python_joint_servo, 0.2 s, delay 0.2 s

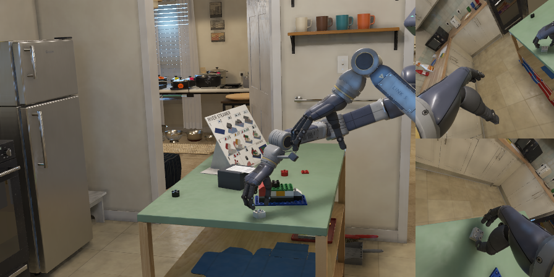R joints 13 69 -80 62 62 -51 7, 614 31 849, 0 1 -100, 74 67 0, 45, tips 15 16 124, 24 77 125, 6 77 125, -10 40 66, -21 40 59. L joints 84 89 -48 105 87 -96 19, 413 379 1136, 0 0 -100, -100 0 0, 96, tips 15 12 123, 21 -106 124, 4 -106 125, -13 -107 122, -28 -104 102. Torso joints 549. Base. Camera 424 1656 1426, 21 -96 -20, -98 -21 -5
right.servo_j([0.226, 1.197, -1.389, 1.079, 1.090, -0.897, 0.119])
right.gripper.move(0.045)
right.move_thumb(0.015, 0.016, 0.124)
right.move_index(0.024, 0.077, 0.125)
right.move_middle(0.006, 0.077, 0.125)
right.move_ring(-0.010, 0.040, 0.066)
right.move_little(-0.021, 0.040, 0.059)
left.servo_j([1.462, 1.557, -0.833, 1.834, 1.522, -1.682, 0.336])
left.gripper.move(0.096)
left.move_thumb(0.015, 0.012, 0.123)
left.move_index(0.021, -0.106, 0.124)
left.move_middle(0.004, -0.106, 0.125)
left.move_ring(-0.013, -0.107, 0.122)
left.move_little(-0.028, -0.104, 0.102)
torso.move(0.549)
base.move(0.000, 0.000, 0.000)

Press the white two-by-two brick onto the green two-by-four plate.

right.servo_j([0.232, 1.194, -1.391, 1.085, 1.088, -0.897, 0.118])
right.gripper.move(0.046)
right.move_thumb(0.015, 0.015, 0.124)
